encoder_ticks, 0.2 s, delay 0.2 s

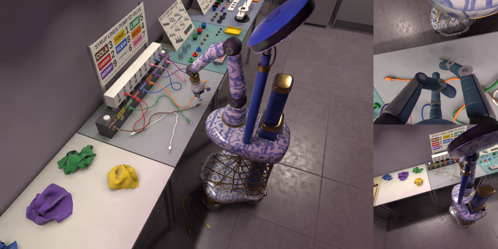R joints 10 6 4 135 -16 50 -41, 319 -78 920, -17 -19 -97, 65 72 -26, 26, tips 0 29 102, 15 8 147, -15 9 147. Torso joints 497. Base. Camera -143 1226 2169, 27 -62 -74, -92 -39 -1
2160,2114,2099,3580,1861,2616,1577,26,0,29,102,15,8,147,-15,9,147,497,0,0,2048

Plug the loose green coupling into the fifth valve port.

2161,2105,2099,3570,1867,2637,1569,25,0,29,102,15,8,147,-15,9,147,497,0,0,2048
